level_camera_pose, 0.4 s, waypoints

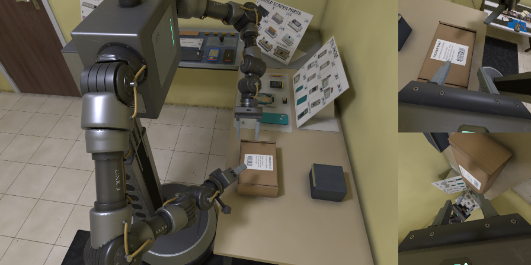R 94 829 572, 65 34 68, -52 85 7, 60. L 152 841 751, -7 71 -70, -99 4 14, 63. Base. Camera 981, -4 73 68, 100 5 0
R524707393565534568448585507060 L538710438493571430401504514063 B500500500

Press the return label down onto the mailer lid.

L536704450493571430401504514070
